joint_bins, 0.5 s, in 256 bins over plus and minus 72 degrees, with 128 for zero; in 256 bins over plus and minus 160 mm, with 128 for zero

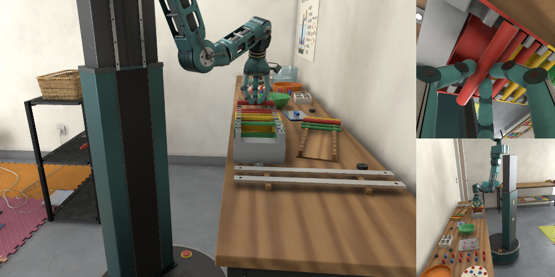R joints -85 15 99 17 -96 139, 111 377 111, 17 -21 -96, 62 -74 27, 17, tips 0 -22 152, 12 7 150, -12 7 150. Torso joints 767. Base. Camera 770 -505 355, -67 66 -33, 70 71 -1

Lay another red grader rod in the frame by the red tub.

128 127 122 128 134 126 4 128 128 128 128 128 128 128 128 128 128 128 128 128
